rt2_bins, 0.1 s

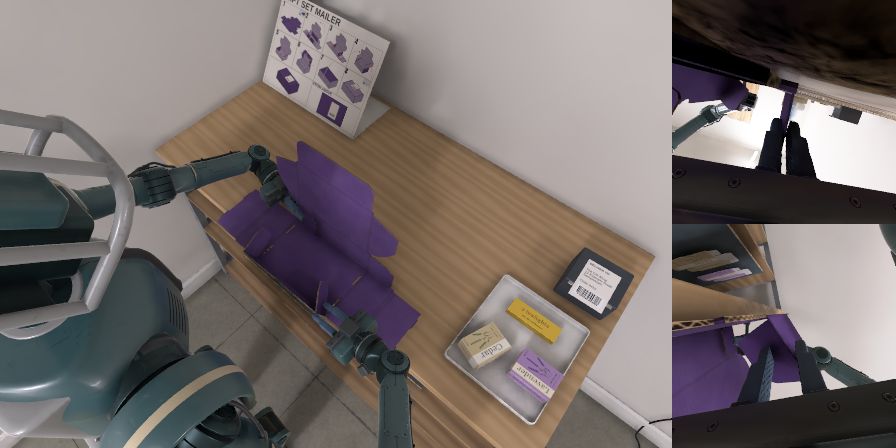R 360 -128 886, 2 97 -24, -100 2 -2, 26. L 525 100 885, -12 -97 -22, 99 -11 -5, 6. Base. Camera 126 -406 1811, 39 38 -84, 68 -74 -2

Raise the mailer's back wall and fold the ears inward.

0 128 117 129 126 124 130 255 128 128 128 128 128 128 255 128 128 128
